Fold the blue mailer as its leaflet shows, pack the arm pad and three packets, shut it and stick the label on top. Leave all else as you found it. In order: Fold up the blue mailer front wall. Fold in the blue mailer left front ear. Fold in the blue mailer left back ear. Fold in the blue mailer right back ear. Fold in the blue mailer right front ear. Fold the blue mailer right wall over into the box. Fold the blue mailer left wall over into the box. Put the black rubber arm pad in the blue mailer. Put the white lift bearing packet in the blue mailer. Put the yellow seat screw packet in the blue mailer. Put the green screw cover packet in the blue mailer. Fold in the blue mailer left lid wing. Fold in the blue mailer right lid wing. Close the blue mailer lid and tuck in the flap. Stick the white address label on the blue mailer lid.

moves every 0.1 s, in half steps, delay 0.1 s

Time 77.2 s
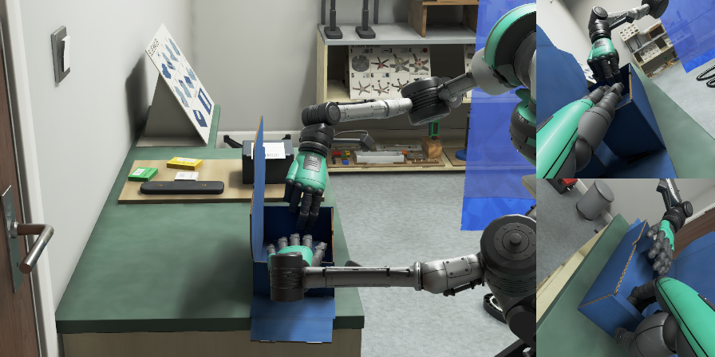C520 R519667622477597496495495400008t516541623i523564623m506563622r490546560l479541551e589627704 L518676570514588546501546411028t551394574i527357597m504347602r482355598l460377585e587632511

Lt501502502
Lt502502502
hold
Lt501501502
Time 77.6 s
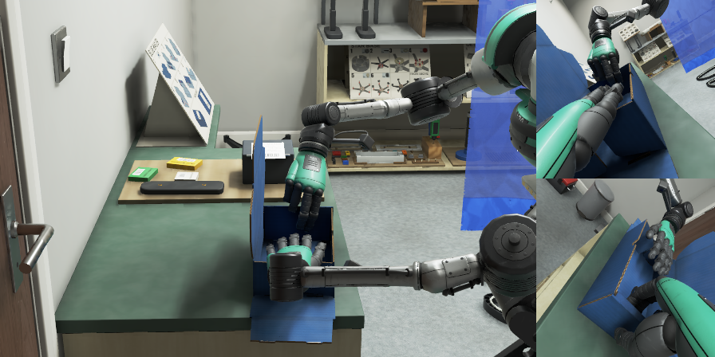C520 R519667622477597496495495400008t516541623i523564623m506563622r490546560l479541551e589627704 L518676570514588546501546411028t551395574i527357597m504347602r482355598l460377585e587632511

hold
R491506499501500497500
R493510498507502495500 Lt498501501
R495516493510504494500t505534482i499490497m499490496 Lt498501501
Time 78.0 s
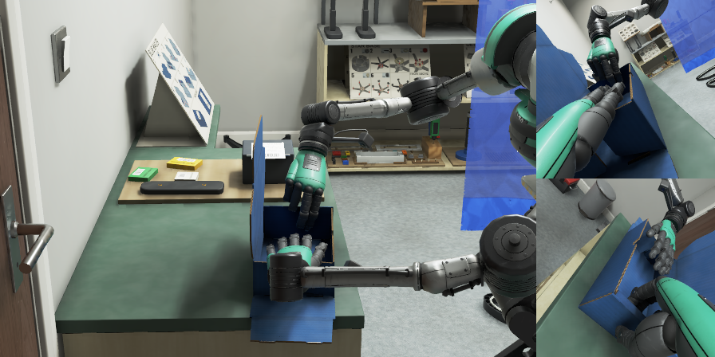C520 R519667623477597499495498400004t516543622i522562623m507562622r490546559l479541551e588627704 L518676570514588546501546411028t553395574i527357597m504347602r482355598l460377585e587632510

R498512494509504494500r500499499 Ll500499499
R497502497499500496500i499489496 Lt498500502
R497498497488498496500t504533481m499489495 Lt500500502
R497496497480496499500r500499499 Ll501500500
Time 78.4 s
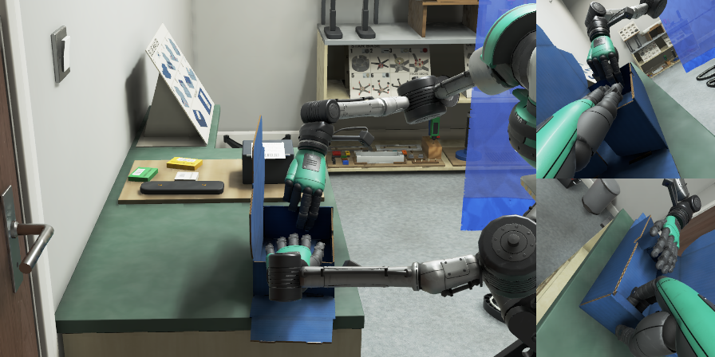C520 R519666623479598502494501400003t516545623i523563624m506563623r490545558l479541551e587626703 L517676570514588546501546411028t551395574i527357597m504347602r482355598l460376584e587632510

R497496499477496501500 Lt497500502
R496496500475496501500 Lt498501502
R495498498481496501500 Ll500501501
hold
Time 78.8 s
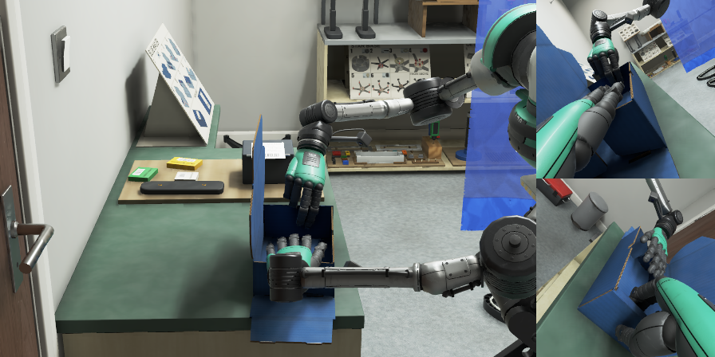C520 R519666623478597487498486401004t515545623i523563624m505563623r490546559l479541551e591628705 L517676570513588546501546411028t553395573i527357597m504347602r482355598l461377585e587632510

R496502495501502497500
R495504493509504496500 Lt498501502
R495506493510504498500
R495508493506502498500 Ll499500500
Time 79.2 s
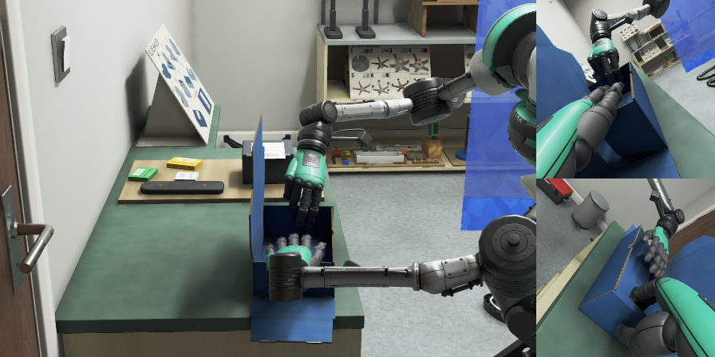C520 R519666623478597491497490401003t516545623i523563624m505563623r490545558l479541551e591628705 L517676570513588546501546411028t551395573i527357597m504347602r482355598l461377585e587632510

R495506493503500497500t504532481m500487494r500499499 Lt500501503
R496506495501500497500
hold
Lt498501502
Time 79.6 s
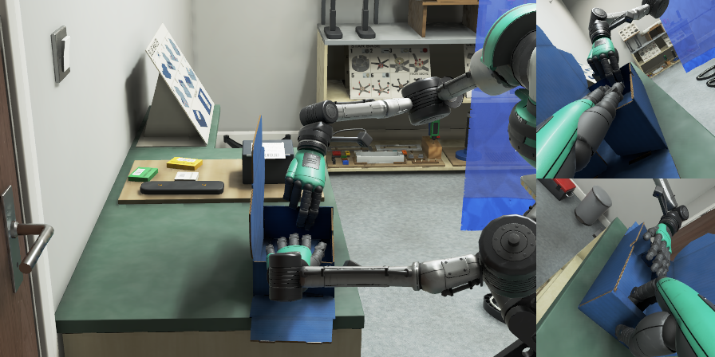C520 R519666623478597493496492400003t516545623i523563624m506563623r490545557l479541551e590627705 L518676570513588546501546411028t553395574i527357597m504347602r482355598l460377585e587632510

hold
Lt497500502
R496510495t503525486i499492497m500491496r500499499 Lt497500502
R496514495t502521490i499494498m500493497 Lt497500502
R496520495t501517492i499496499m500495498 Lt497500502l501500499
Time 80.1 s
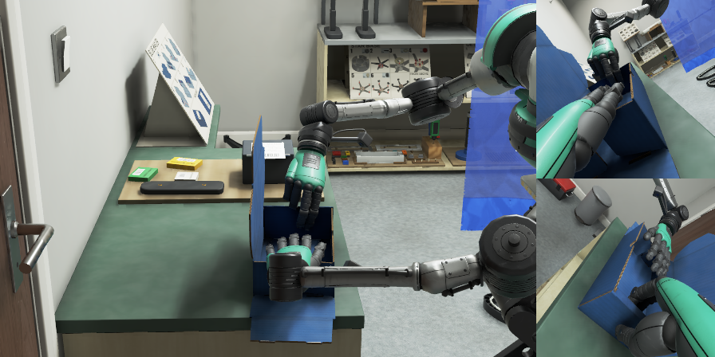C520 R519666623478597493496492400004t516544623i523563624m507563623r490545557l479541551e590627705 L518676570513588546501546411028t551395574i527357597m504347602r482355598l460377585e587632510

R496526495t500515493i500498499m499497498
R496532495t500514494i500499500m499498499 Ll501499499
R497538497t501514495m499499500 Lt499501502l500500501
R497542497t501513495i500500501 Ll500500501
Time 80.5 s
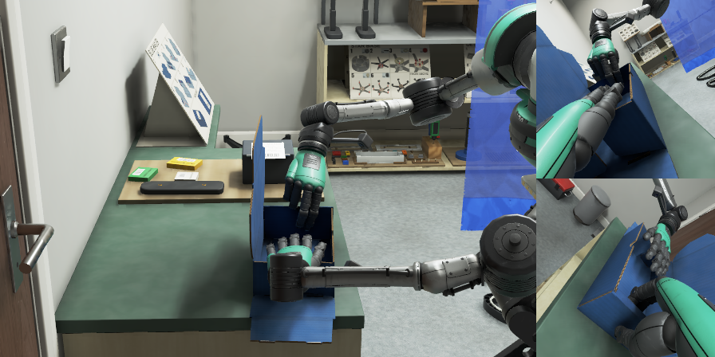C520 R519666623477597492496491401006t516543623i523563624m506563623r490544556l478541551e590628704 L518676570513588546501546411027t551394574i527357597m504347602r482355598l461377584e587632511

R497546497m501500500
R497548499t500513495 Lt499501502
Rt500513495i500500499 Lt498501502l499500499
Rt500512495m499500500
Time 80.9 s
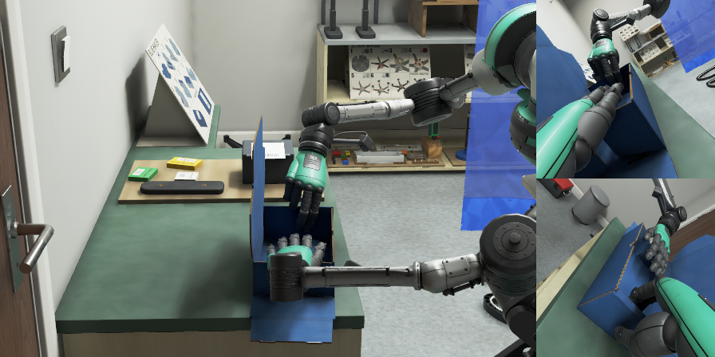C520 R519667623476597491496490401007t516542624i523564624m507564623r490544556l478541551e591628705 L518676570514588546501546411027t550394574i527357597m504347602r482355598l460377585e587632511

Rm499500500 Lt499500502
Lt499500502l500500501
R499546498 Ll500500501
Lt498501502
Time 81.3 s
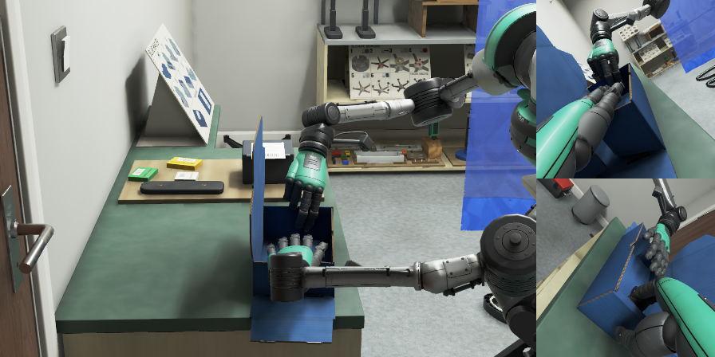C520 R519667623475597492496490401007t516542623i523564624m506564623r490544556l478541551e591628704 L518676570514588546501546411027t552394574i527357597m504347602r482355598l460377585e587632511

R499548498t500508497i500501501r500499501l500500501
R499548496t499498499m500501501r500499503l500499503
R499550496t499488501i501502502m500502502r500495507l501498507 Lt501502503l501500500
R499552498t499486501r500497507l500498505 Lt503503503
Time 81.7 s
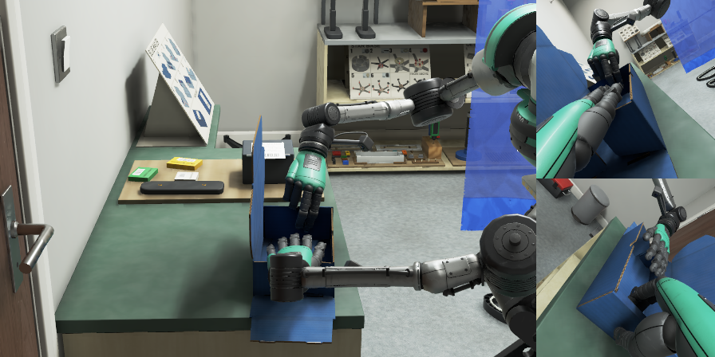C520 R519667622475596491496490401012t516538623i523565625m506565624r490543555l478540554e591628704 L518676570514588546501546411027t551394574i527357597m504347602r482355598l460377586e587632511

R500554500t499487501r500498508 Ll501500499
Rt499494500r500499509l500500502 Lt501502502l500499498
Rt500499500r500499511
Rr499500512 Ll499500500
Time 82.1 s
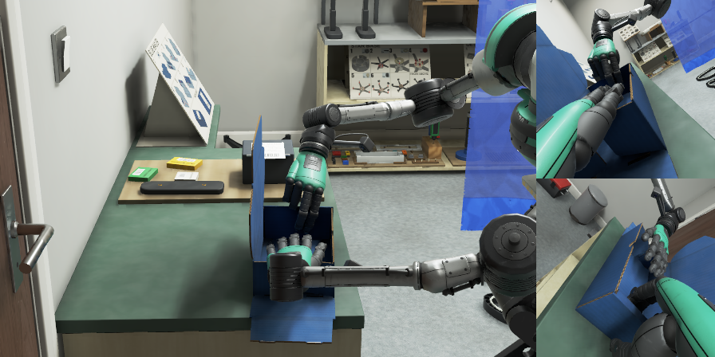C520 R519667622474596490496489401025t515526624i524566626m506566625r491540557l478539557e591628704 L518676570514588546501546411028t551395575i527357597m504347602r482355598l461377584e587632511

Rr499501512l501500502 Lt501501501l499499499
Rr499502512 Lt501501501l499500500
Rr499502513 Lt500500501l500500501
Rr499502513
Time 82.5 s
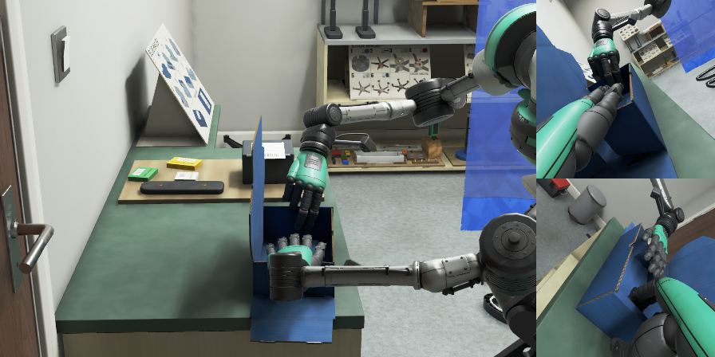C520 R519666622474596490496488401024t515527624i524566626m506566625r490538560l479539559e592628705 L518676571514588546501546411028t551395574i527357597m504347602r482355598l460376584e587632511

Rr499503513
Rr499504513
Lt499501502
Rt500501500i500497500m500499500r499506512 Lt500501502
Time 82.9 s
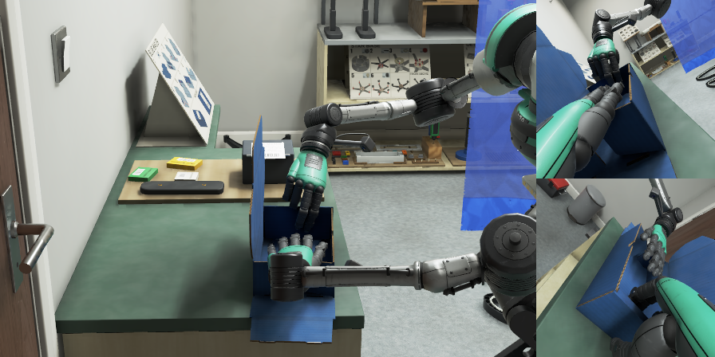C520 R519666623473596489495488401024t515527624i524566626m506566625r490537563l479539560e592628705 L518676571514588546501546411028t552394574i527357597m504347602r482355598l460377585e587632511

R498550494t500505500i500494500m500495500r500504505 Lt500502502
R498540494i500493500r500503503
R496532495t500505500i500498499m500498500
R496522500505496490500t500504500m500501500 Ll500500499
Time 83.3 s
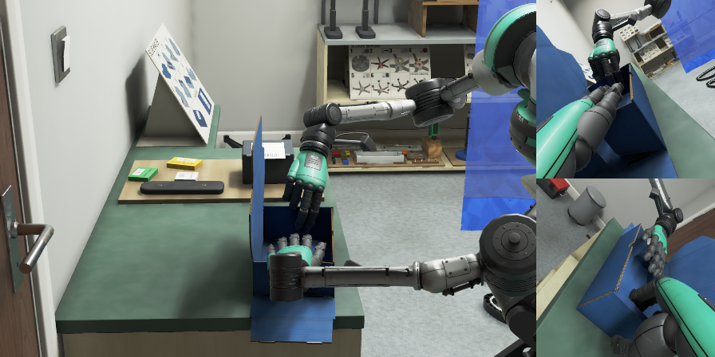C520 R519666622475596490496488401016t515531624i524562626m506563626r490539562l479539559e592628705 L518676570514588546501546411028t551395574i527357597m504347602r482355598l460377585e587632511

R496520501501498491500t500504500 Lt501501502l500500499
R496518501499498492500t500504500 Lt500501502l500501499
Rt500504500i499500500 Ll500499498
Rt500504500 Ll500499497
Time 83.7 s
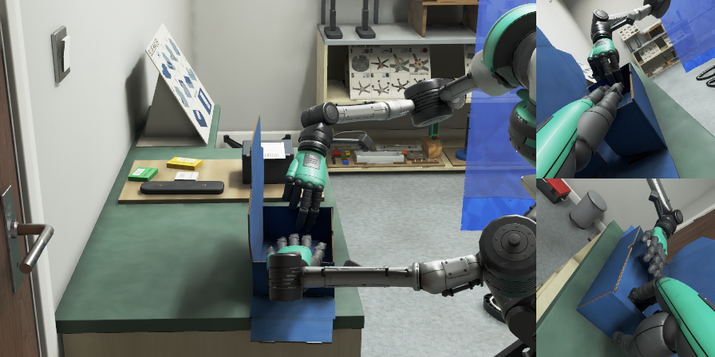C520 R519666623477597488497487401013t515536624i524563625m506564626r490540564l479539560e592628705 L518676570514588546501546411028t551395574i527357597m504347602r482355598l460379588e587632510

R496522500507500495500t500504500 Ll500498496
R496528500509502494500t500504500 Ll500497494
R495536498510502494500t500504500 Ll499496493
R497542497512500493500t501509497i499495499m500494498r500500502l500500499 Ll499496492
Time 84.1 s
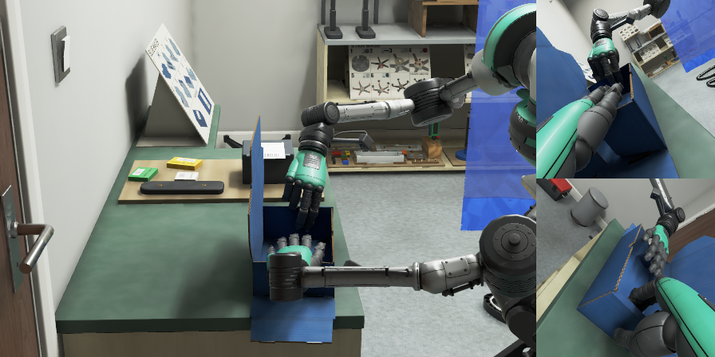C520 R519666623476597491496490401009t515540625i523564625m506564626r490540563l479539560e591628705 L518676570514588546501546411028t551395574i527357597m504347602r482355598l461378587e587632510

R497546499512500491500t502523489i498487496m500487495r500501501l500500498 Ll499496492
R497552499509500490500t505535479i497481493m499482491r500501499l501500497 Ll499496492
R498554501507500491500t505536478i498482492m499483491r500501498 Ll500500498
Rt505537478i498482492m499483491r500501498l501501498 Ll500500499
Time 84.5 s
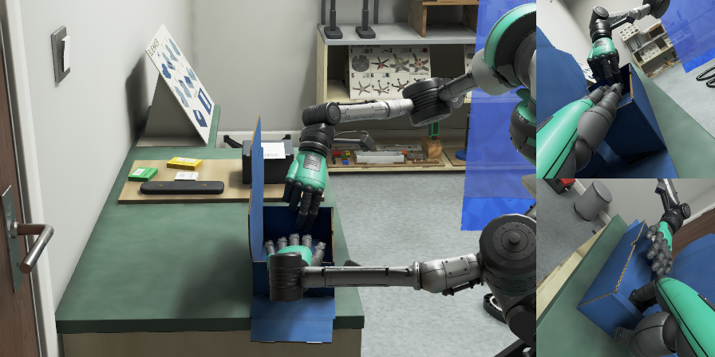C520 R519667622475597495495494400003t516541624i522559625m505560624r490542558l479539557e590628704 L518676570514588546501546411028t550395574i527357597m504347602r482355598l459373578e587632511

Ri498483493m500484492l501501498 Ll500501501
R499552503r500500499l500500498 Ll500500501
Rl500500498 Ll500501502
Ll500501503
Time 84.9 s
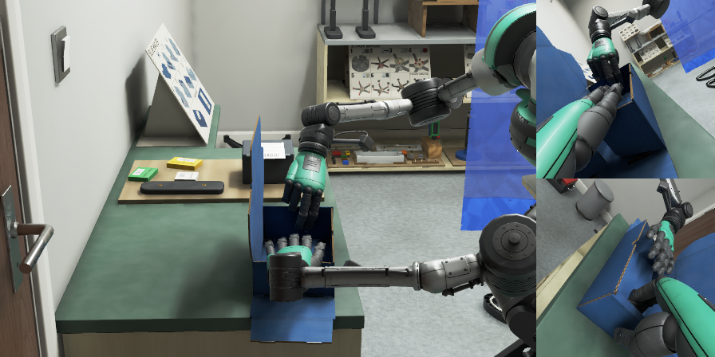C520 R519667622476597496496495400003t516541624i523558624m506559623r490544556l479540554e589628703 L518676570514588546501546411028t550395574i527357597m504347602r482355598l460374579e587632511

Rl500501498 Ll500501503
Ll500501503
Rt505537479m499485493l500501498
R500546504t503530485i498488496m499489495r500499499l500501498 Ll500502502
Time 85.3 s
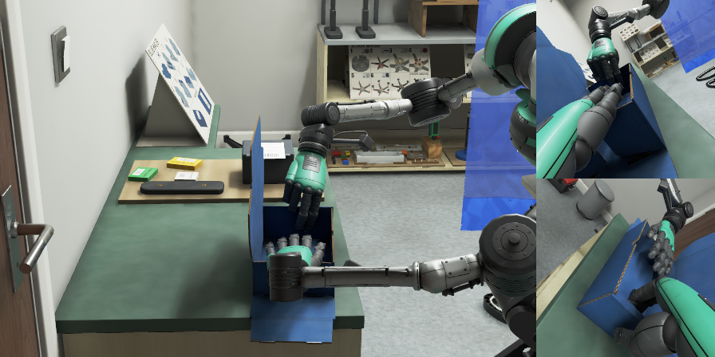C520 R519667622476597497496495400003t516541624i523558624m507559623r490544556l478541552e589628703 L518676570514588546501546411028t550395574i527357597m504347602r482355598l460375582e587632511

R500538504t502525489i498491497m499491497 Lt500501501l500501501
R500532504t502521491i499493498m499493498 L502536499
R499524503t501518493i499494498m500494498 L504534499l500501501
R499522503t501516494i500495498m500495498 L506532500t502501502l500501501
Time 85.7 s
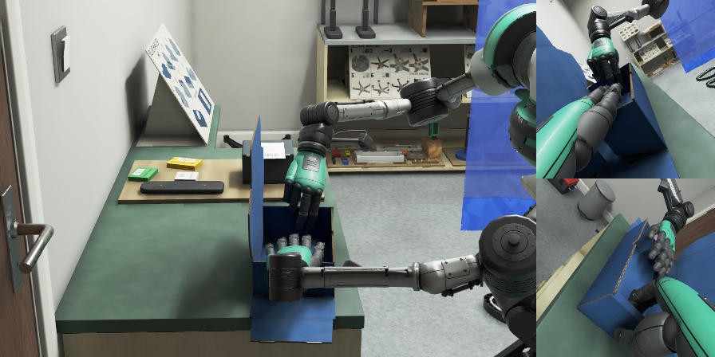C520 R519667622477597497496496400004t515540624i523559625m506559624r490544556l478542551e589628703 L518676570514588546501546411027t549394573i527357597m504347602r482355598l460376583e587632511

Rt501515494m500496498 L506530500t502501502
R498520505t501514495i500496499 L506528500t501501502l500501501
Lt500501502
R498524505t501513495m499497499
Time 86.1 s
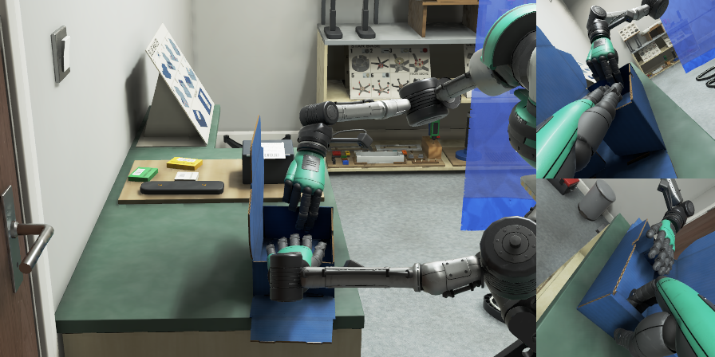C520 R519667622478598497496496400005t515540624i524559625m506560624r490544556l478542551e589628703 L518676570514588546502546411027t551394574i527357597m504347602r482355598l460378585e587632510

R500530504 Ll500500501
R500536504t501513496i499496499r500499500
R498542505m500497499
R498546505t501513496i499497499
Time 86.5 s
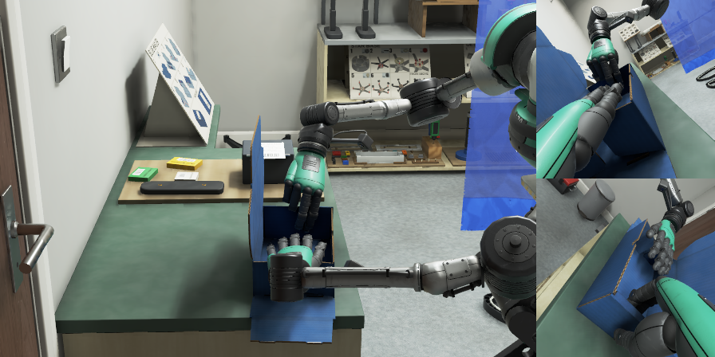C520 R519667622477597497496496400005t515539625i523559625m506559624r490544556l478542551e589628703 L518676570514588546502546411027t551394574i527357597m504347602r482355598l460377586e587632510

R500550506 Lt501502502
R500552506 Ll500499499
R500554506
Lt502501501
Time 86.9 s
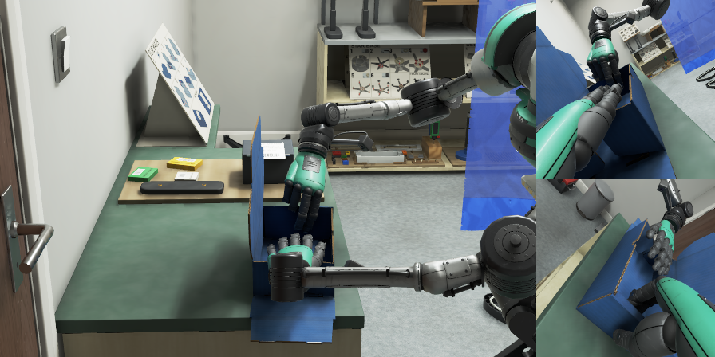C520 R519667622476597497496495400005t516538625i523559625m506559624r490544555l478542551e589628703 L518676570514588546502546411028t549394574i527357597m504347602r482355598l460377585e587632510

R500554506503502490500 Lt502501501
Ll500499499
hold
hold
R501544508
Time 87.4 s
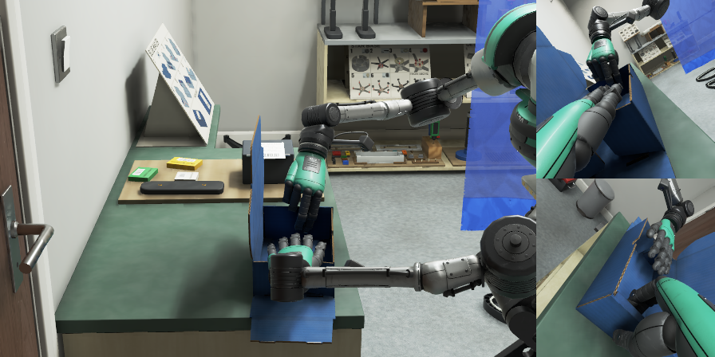C520 R518667622476597497495496400006t516538625i523559624m506559624r490544555l478542551e589628703 L518676570515588546502546411027t549394574i527357597m504347602r482355598l460375583e587632510

R501534508e501500502 Ll500501501
R500524506t500513496 L502528499
R498518507 L504526499
R498514505t501512496 L506522500
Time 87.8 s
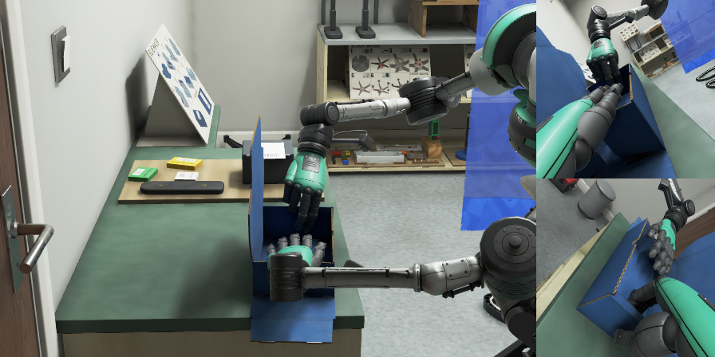C520 R519667622477597498495497400005t515539625i523559625m506559624r490544555l478542551e588627703 L518676570514588546501546411027t550394574i527357597m504347602r482355598l460376584e587632510

R498512505 L506520500t501501501l501501501
L506520500
L508520499l501501501
hold
hold
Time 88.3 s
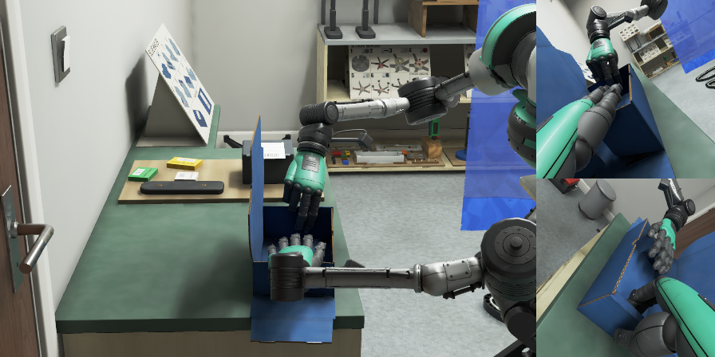C520 R519667622478598498495497400005t515539625i523560625m506560624r490544556l478542551e588627704 L519676570515588546502546411027t548394574i527357597m504347602r482355598l461378586e588633509

R498512505 Ll499500500
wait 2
R497510503t500506498i500498499m500499499
R498510501t500501500i500500501m500499500r500500501
R497506499t500499500i500501500m500501500r500500501
R497504497t500499500i500502500m500502500r500500501
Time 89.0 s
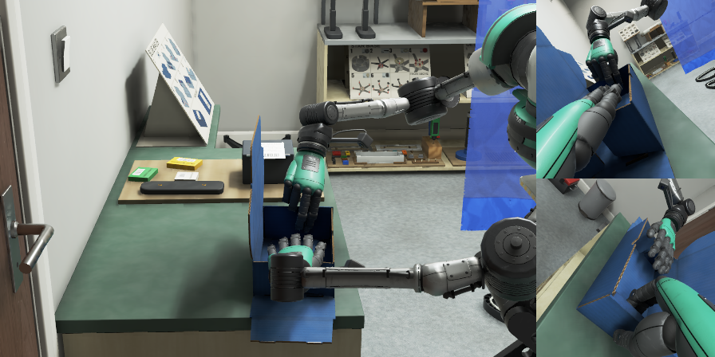C520 R519667622479598498495497400008t515538625i523561626m506561624r490544556l478542551e588627703 L519676570515588546502546411027t549394574i527357597m504347602r482355598l460377585e588632509

R497504497499500498500t500498500i500502500m500502500
Rt500498500i500503500m500503500 Ll500500499
R499502498t500498499i500501500m500501500r500500499 L506520500
Ri500498500m500499500
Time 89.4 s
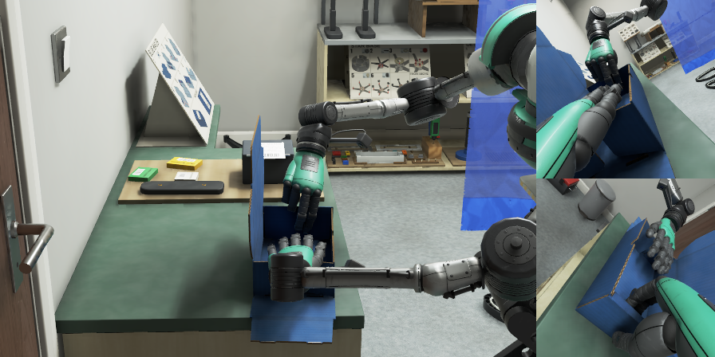C520 R519667622479598498495497400012t515535625i523563625m506563624r490544556l478542551e588627703 L519676570515588546502546411027t549394574i527357597m504347602r482355598l460378585e588633509

Ri500497500m500496500 Ll500501501
Rt500496500i500498500m500498500r500499502l500499501 Ll501500500
Rt500497500m500500501r500497504l501498506
Ri500501500r500497507l500499504
